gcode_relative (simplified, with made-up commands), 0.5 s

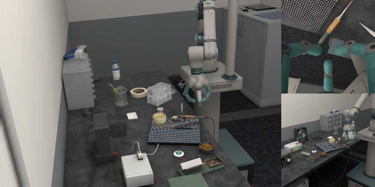R 181 333 84, -6 1 -100, -24 -97 1, 32, tips 0 -26 161, 22 13 161, -22 13 161. Camera 735 1834 849, -14 -91 -40, -98 18 -6

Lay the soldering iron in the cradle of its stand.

G91 G1 X-9.8 Y7.5 Z-15.3 A-0.1 B0.1 C0.1 S32.4
